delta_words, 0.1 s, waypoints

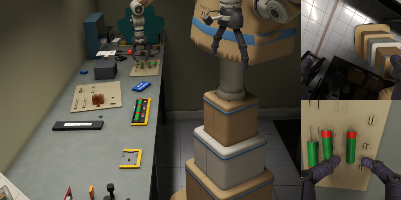R -104 679 1846, 0 100 0, -100 0 -1, 34, tips 0 -26 146, 0 25 147. L 209 355 931, 0 100 0, -44 0 90, 126, tips 0 75 146, 0 -74 147. Base. Camera 730, -4 46 89, 100 8 0

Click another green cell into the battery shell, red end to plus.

R right 0 tipaway 0 close 3t500503500i500497500 L near 1 tipaway 0 B500500501
